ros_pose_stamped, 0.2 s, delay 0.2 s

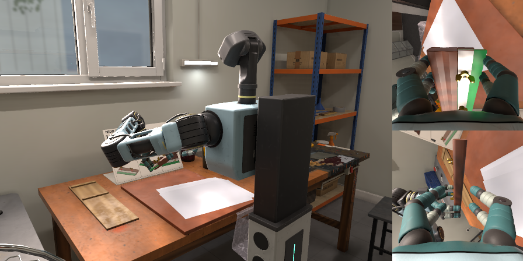R 434 -8 223, 50 66 -56, -45 -35 -82, 43, tips 19 -30 131, 19 30 131, -19 30 131, -19 -31 131. L 438 103 178, -45 -35 -82, 64 51 -57, 87, tips 18 51 131, 19 -52 132, -19 -52 132, -19 51 132. Base. Camera -573 773 574, 74 -64 -21, -66 -76 0
right_pose: {position: {x: 0.4341, y: -0.0082, z: 0.2228}, orientation: {x: -0.814, y: 0.341, z: -0.119, w: 0.455}}
right_gripper: {position: 0.0434}
right_thumb: {thumb_x: 0.0189, thumb_y: -0.0297, thumb_z: 0.1310}
right_index: {index_x: 0.0186, index_y: 0.0299, index_z: 0.1310}
right_middle: {middle_x: -0.0186, middle_y: 0.0305, middle_z: 0.1306}
right_ring: {ring_x: -0.0186, ring_y: -0.0305, ring_z: 0.1314}
left_pose: {position: {x: 0.4384, y: 0.1035, z: 0.1779}, orientation: {x: -0.417, y: -0.858, z: 0.269, w: 0.134}}
left_gripper: {position: 0.0865}
left_thumb: {thumb_x: 0.0184, thumb_y: 0.0507, thumb_z: 0.1314}
left_index: {index_x: 0.0186, index_y: -0.0520, index_z: 0.1317}
left_middle: {middle_x: -0.0186, middle_y: -0.0520, middle_z: 0.1321}
left_ring: {ring_x: -0.0186, ring_y: 0.0510, ring_z: 0.1323}
base: {forward: 0.0000, left: 0.0000, turn_left: 0.000}

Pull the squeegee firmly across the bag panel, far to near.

right_pose: {position: {x: 0.4354, y: -0.0083, z: 0.2222}, orientation: {x: -0.815, y: 0.341, z: -0.119, w: 0.453}}
right_index: {index_x: 0.0186, index_y: 0.0300, index_z: 0.1310}
right_middle: {middle_x: -0.0186, middle_y: 0.0312, middle_z: 0.1314}
right_ring: {ring_x: -0.0186, ring_y: -0.0312, ring_z: 0.1315}
left_pose: {position: {x: 0.4399, y: 0.1036, z: 0.1783}, orientation: {x: -0.418, y: -0.857, z: 0.271, w: 0.132}}
left_gripper: {position: 0.0715}
left_thumb: {thumb_x: 0.0183, thumb_y: 0.0127, thumb_z: 0.1267}
left_index: {index_x: 0.0186, index_y: 0.0056, index_z: 0.1191}
left_middle: {middle_x: -0.0186, middle_y: 0.0052, middle_z: 0.1198}
left_ring: {ring_x: -0.0186, ring_y: -0.0051, ring_z: 0.1199}
base: {forward: -0.0325, left: -0.0425, turn_left: 0.045}
